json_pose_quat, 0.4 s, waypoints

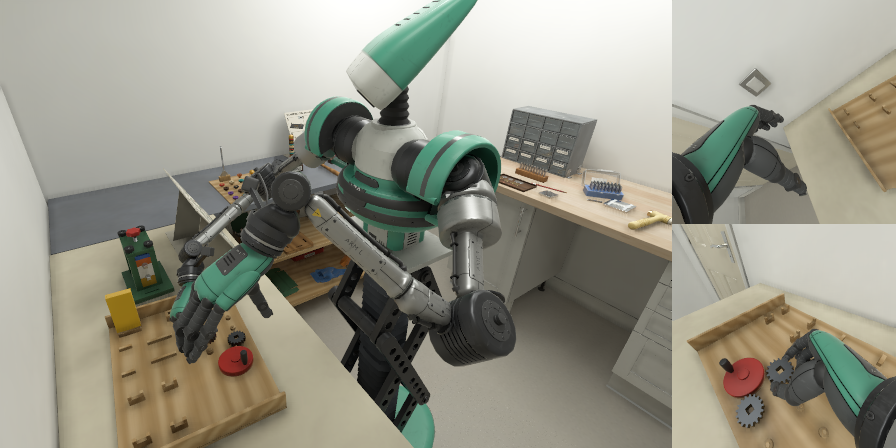R 473 -106 927, -29 58 -76, 90 44 0, 21, tips 15 22 124, 14 72 125, 6 45 63, -10 41 57, -22 41 51. L 495 226 1234, 0 0 -100, -100 0 0, 96, tips 15 12 123, 21 -106 124, 4 -106 125, -13 -107 122, -28 -104 102. Base. Camera 601 651 1631, -49 -72 -48, -83 56 2
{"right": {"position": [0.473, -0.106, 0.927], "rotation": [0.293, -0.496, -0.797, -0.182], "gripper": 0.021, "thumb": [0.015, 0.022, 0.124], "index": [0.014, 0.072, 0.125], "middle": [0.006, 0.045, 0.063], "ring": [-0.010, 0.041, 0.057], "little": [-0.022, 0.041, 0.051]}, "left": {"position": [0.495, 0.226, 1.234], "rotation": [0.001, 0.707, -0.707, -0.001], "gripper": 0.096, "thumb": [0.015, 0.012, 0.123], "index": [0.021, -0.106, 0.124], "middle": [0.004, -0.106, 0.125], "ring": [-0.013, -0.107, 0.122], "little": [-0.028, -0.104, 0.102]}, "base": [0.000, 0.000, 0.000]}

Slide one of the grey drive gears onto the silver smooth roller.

{"right": {"position": [0.479, -0.133, 0.969], "rotation": [0.237, -0.517, -0.819, -0.074], "gripper": 0.004, "thumb": [0.018, 0.053, 0.113], "index": [0.020, 0.040, 0.114], "ring": [-0.010, 0.042, 0.056]}}
